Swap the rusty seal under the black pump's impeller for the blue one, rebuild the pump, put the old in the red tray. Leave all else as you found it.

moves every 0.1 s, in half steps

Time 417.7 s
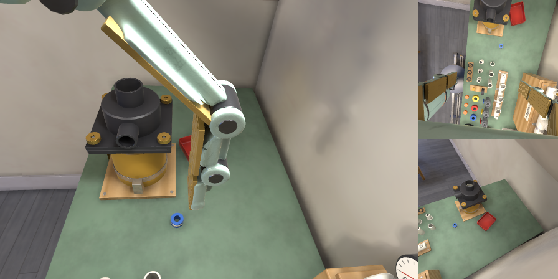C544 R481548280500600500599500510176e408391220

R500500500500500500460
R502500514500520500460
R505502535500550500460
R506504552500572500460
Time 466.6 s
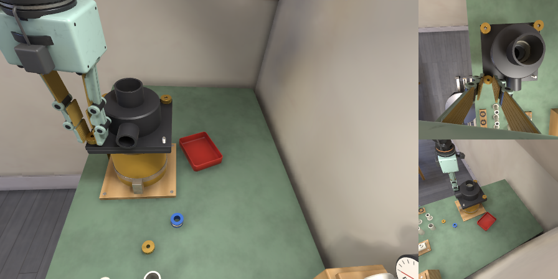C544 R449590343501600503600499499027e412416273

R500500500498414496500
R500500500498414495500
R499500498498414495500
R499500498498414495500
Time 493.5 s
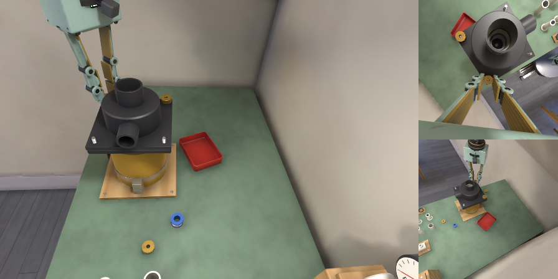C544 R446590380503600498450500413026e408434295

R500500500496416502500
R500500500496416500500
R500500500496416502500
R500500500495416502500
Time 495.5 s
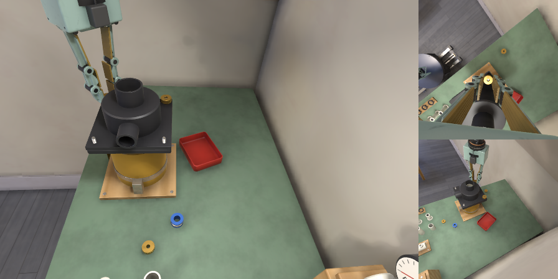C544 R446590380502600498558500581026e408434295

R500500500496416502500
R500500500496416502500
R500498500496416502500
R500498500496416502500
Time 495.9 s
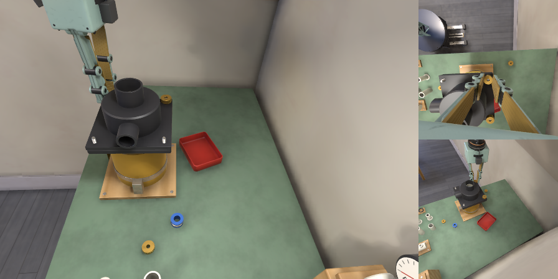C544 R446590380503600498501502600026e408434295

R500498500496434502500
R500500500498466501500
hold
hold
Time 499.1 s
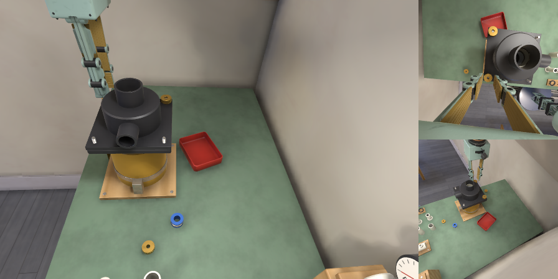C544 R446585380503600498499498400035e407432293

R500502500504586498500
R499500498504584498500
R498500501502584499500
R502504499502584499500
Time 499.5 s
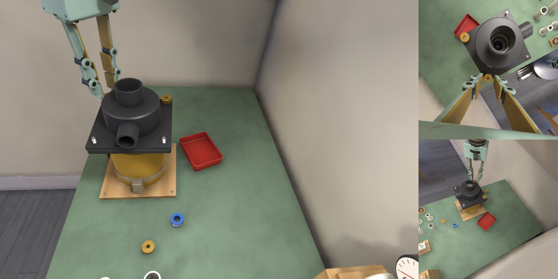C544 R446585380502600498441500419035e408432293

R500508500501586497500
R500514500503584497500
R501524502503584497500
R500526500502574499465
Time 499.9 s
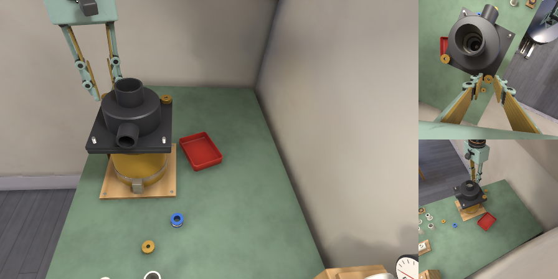C544 R446589380503600498406502467035e408433294

R500516500502544499500
hold
hold
hold
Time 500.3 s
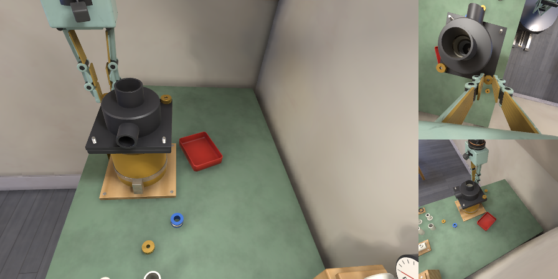C544 R446590380503600498402502479026e408434295

hold
hold
hold
R500498500498466501500
R500498500498434501500
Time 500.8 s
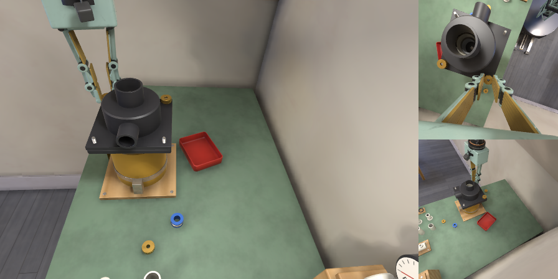C544 R446590380503600498407502464026e408434295

R500498500497418503500
R500498500497416503500
R500498500496416502500
R500498500496416502500
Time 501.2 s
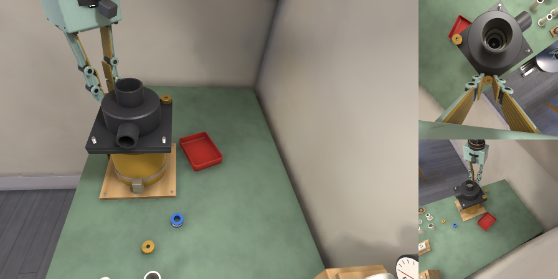C544 R446590380503600498444501417026e408434295

R500498500496416502500
R500498500496416502500
R500498500496418502500
R500498500495418502500
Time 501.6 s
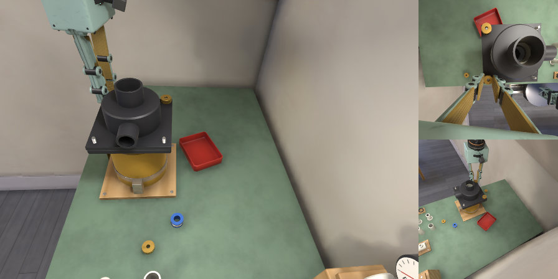C544 R446590380503600499500499400026e408433295

R500498500495416502500
R500500500496416502500
R499500498496416500500
R499500498496418500500
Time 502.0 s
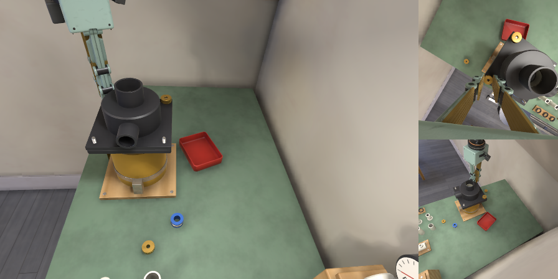C544 R446590380503600499557497418026e408433295

R499500498496418502500
R499500498496416502500
R499500498496416500500
R499500498496416500500
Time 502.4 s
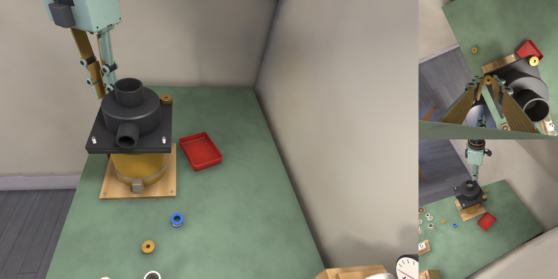C544 R446590380503600499594497465026e408433295

R499500498496416500500
R499500498496416500500
R499500498496416502500
R499500498496416502500
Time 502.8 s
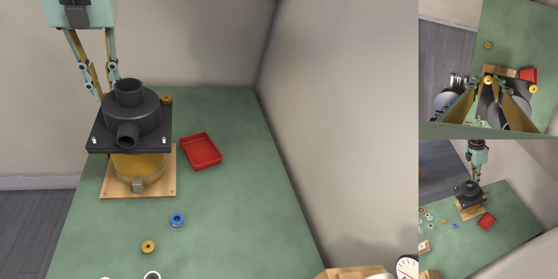C544 R446590380503600499597498524026e408433295

R501500497496416502500
R501500497496416502500
R501500497496416502500
R502500499495418502500
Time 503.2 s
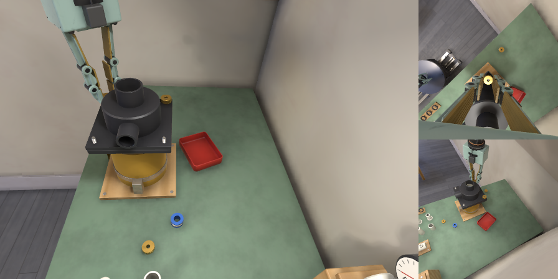C544 R446590380503600499566499575026e408433295

R502498499495418502500
R502500499496416502500
R502500499496416502500
R502500499496416502500
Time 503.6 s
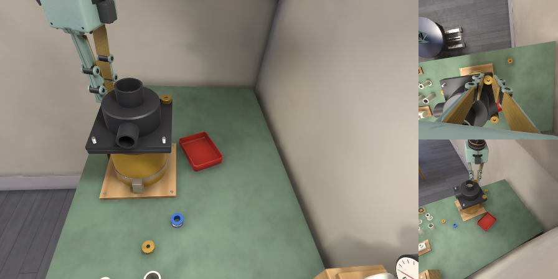C544 R446590380503600498512501599026e408434295

R502500499496418502500
R502500499498444501500
R502500499497476499500
hold
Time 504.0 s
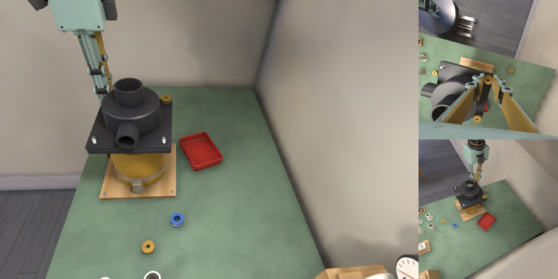C544 R446590380503600499478502598026e408433295

hold
R502500499497502499510
R502500499497502499509
hold
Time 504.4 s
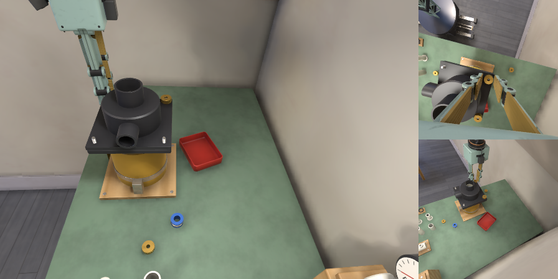C544 R446590380503600498479502598037e408434295

hold
R498496501500512500500
R500484500502544499500
R500474500502572499500
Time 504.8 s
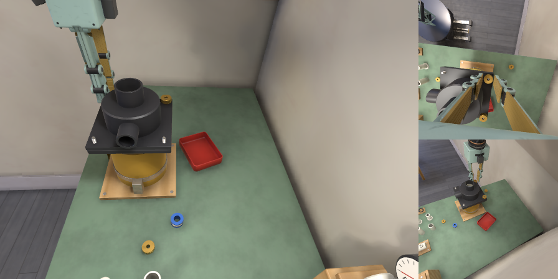C544 R446588380503600498499502600035e408433294

R500476500502584499500
R500484500502584499500
R500492500501586497500
R500496500501584497500
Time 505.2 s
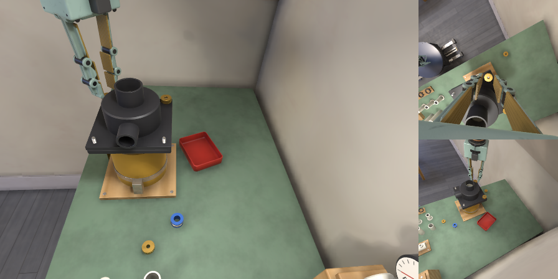C544 R446585380503600498557500582035e408431293

R500502500501584497500
R500502500504584498500
R500500500504586498500
R500500500502586499500
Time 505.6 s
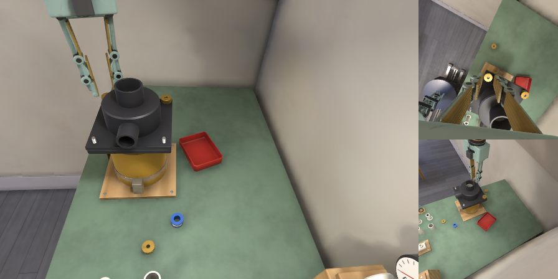C544 R446585380503600498594498535035e408431293

R500500500502584499500
R500500500501584497500
R499498498503584497500
R500500500504584498500
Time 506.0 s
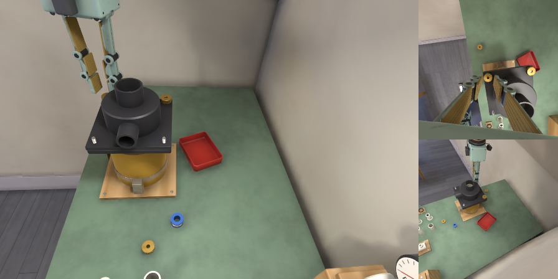C544 R446585380503600498597497475035e407431293

R500500500502584499500
R501500502502584499500
R500502500501584497500
R499500498501584497500
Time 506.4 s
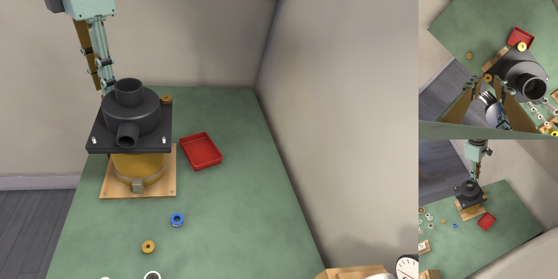C544 R446585380503600498565496424035e408432293

R500500500504584498500
R500500500504586498500
R500500500504584498500
R500500500502584499500
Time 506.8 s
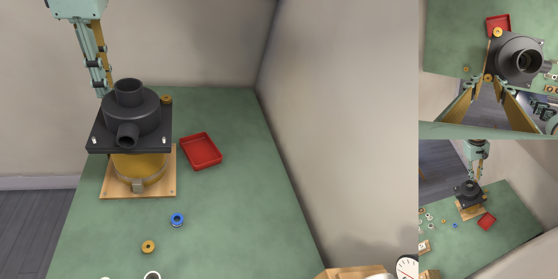C544 R446585380503600498509498400035e407431293

R500500500502584499500
R500500500501586497500
R500500500501584497500
R500502500504584498500
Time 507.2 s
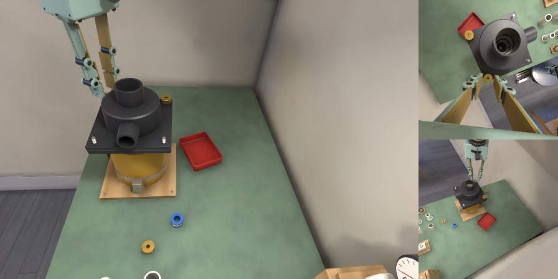C544 R446585380503600497450499413035e407432293

R500504500504584498500
R500508500504584498500
R501518502501584497500
R500526500501584497500
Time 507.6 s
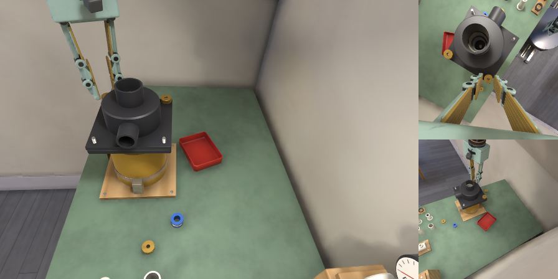C544 R446587380503600498413501450035e408432294

R498524501502568499465
R500512500502534499500
hold
hold
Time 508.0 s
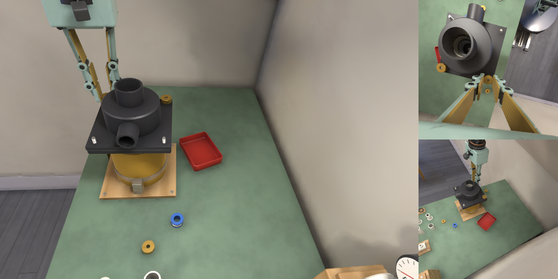C544 R446590380503600498402502479026e408434295

hold
hold
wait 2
R500498500500466500500
R500498500498434501500
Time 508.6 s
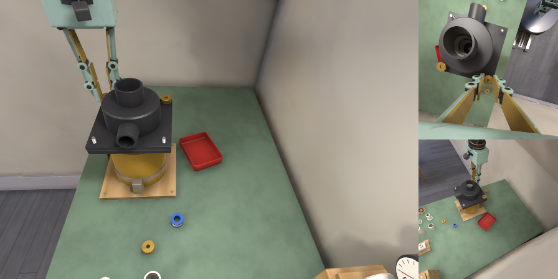C544 R446590380503600498403502477026e408434295

R500498500496418502500
R500498500496416502500
R500498500497416503500
R500498500497418503500
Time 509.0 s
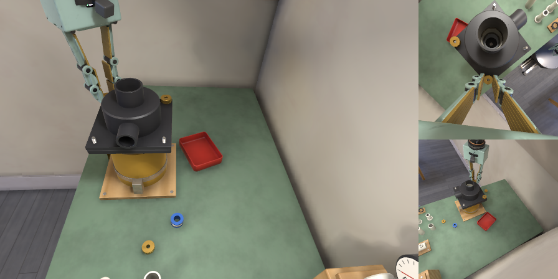C544 R446590380504600498432501427026e408433295

R500498500495418504500
R500498500496416502500
R500500500496416502500
R500500500496416502500
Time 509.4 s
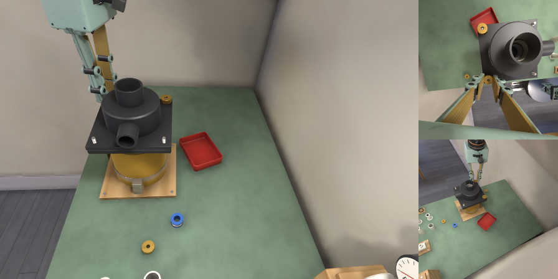C544 R446590380503600499485499401026e408433295

R500500500496416502500
R500498500496416502500
R500498500496416500500
R500500500496416500500
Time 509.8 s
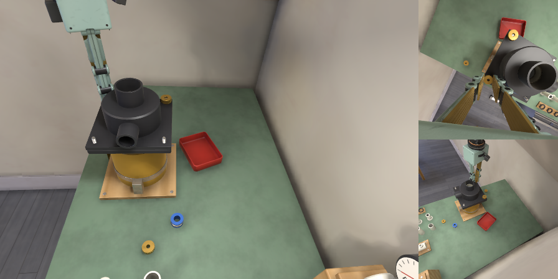C544 R446590380502600499551498414026e408433294

R500500500496416500500
R500500500496416500500
R500500500496416500500
R500500500496416500500
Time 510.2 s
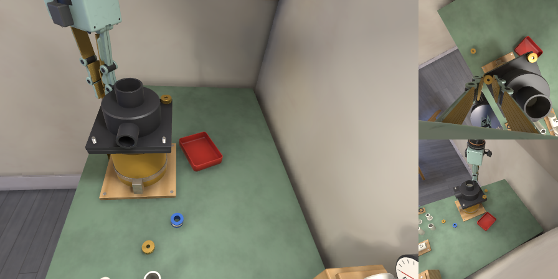C544 R446590380502600499591497458026e408433295

R500500500496418502500
R500500500496418502500
R500500500498416501500
R499500498498416501500
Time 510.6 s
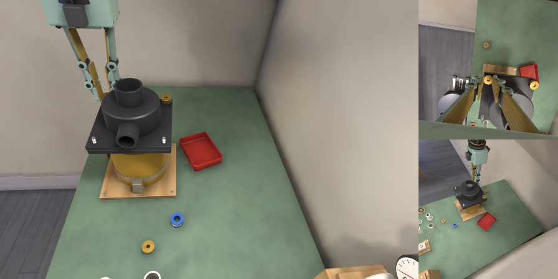C544 R446590380503600498598498517026e408434295

R500500500496416502500
R500500500496416502500
R500500500496416502500
R500500500497418503500
